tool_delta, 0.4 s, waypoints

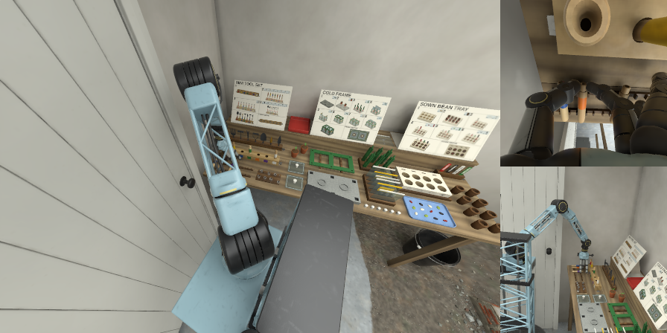R -194 846 814, -2 100 -6, 96 0 -27, 7, tips 0 -17 176, 30 119 162, 0 14 177, -30 114 166. Base. Head -63 49. Camera 874, 0 75 66, 100 0 0

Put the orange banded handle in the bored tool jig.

R500500498500501499493t500511496i500487509m500486495r500495503 B500500500 E500500
